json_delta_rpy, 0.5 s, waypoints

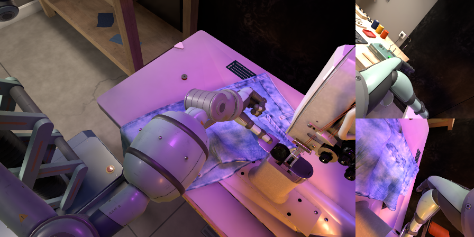R 565 -597 161, 40 -72 -57, 75 61 -24, 77, tips 8 -17 120, 16 105 124, 6 44 74, -10 40 67. L 535 82 386, 59 -77 -25, -78 -62 6, 96, tips 15 12 123, 21 -106 124, 4 -106 125, -13 -107 122. Camera 193 -689 685, 37 39 -84, 72 -69 -1

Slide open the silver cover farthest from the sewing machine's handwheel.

{"right": {"position": {"x": 0.3, "y": 5.6, "z": -12.2}, "rotation": {"roll": 2.1, "pitch": -0.5, "yaw": -0.3}, "grip": 0.64, "thumb": {"thumb_x": 32.9, "thumb_y": 23.2, "thumb_z": 4.3}, "index": {"index_x": 0.8, "index_y": 0.2, "index_z": 0.4}, "middle": {"middle_x": -0.1, "middle_y": -0.3, "middle_z": 0.4}, "ring": {"ring_x": 0.0, "ring_y": -0.6, "ring_z": 0.7}}, "left": {"position": {"x": 1.6, "y": -1.6, "z": 0.0}, "rotation": {"roll": 0.1, "pitch": 0.0, "yaw": 0.0}}}
